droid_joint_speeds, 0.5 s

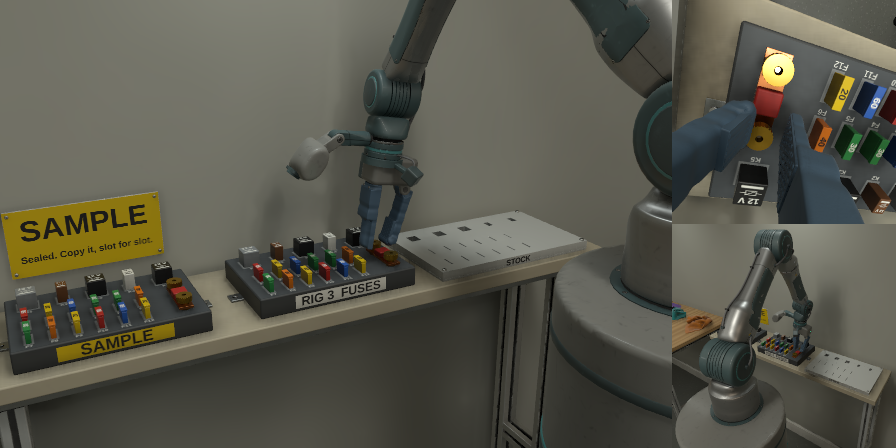R joints 2 43 106 18 31 -7, 576 20 49, 4 16 -99, 18 97 16, 25. Torso joints 264. Base. Camera -322 745 489, 76 -56 -34, -59 -80 -2

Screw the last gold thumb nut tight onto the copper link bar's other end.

[0.00, 0.00, -0.01, -0.04, 0.02, -0.07, 0.73, 0.000, 0.000, 0.000, 0.000]
